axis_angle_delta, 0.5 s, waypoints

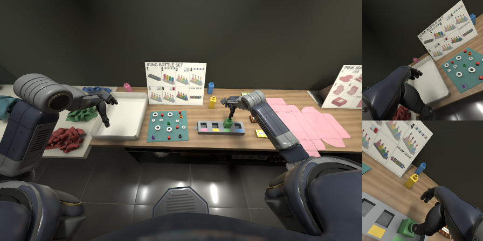R 546 -326 150, 1 -3 -100, 99 -13 1, 67, tips 14 6 124, 24 88 125, 6 88 125, -10 41 64, -21 38 57. L 440 262 319, 0 0 -100, -100 0 0, 96, tips 15 12 123, 21 -106 124, 4 -106 125, -13 -107 122, -28 -104 102. Base. Camera 104 -6 711, 57 -4 -82, -7 -100 0

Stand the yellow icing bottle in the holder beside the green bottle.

right position: 15.7 4.0 -2.0; rotation: 0.17 0.04 -0.98 6.8; gripper: 6.7; thumb: 0.0 0.0 0.0; index: 0.0 -0.1 0.0; middle: 0.0 0.1 0.0; ring: 0.0 -0.1 0.2; little: 0.0 0.0 0.2
left position: 0.1 0.0 -0.1; rotation: -0.65 0.25 -0.71 0.1
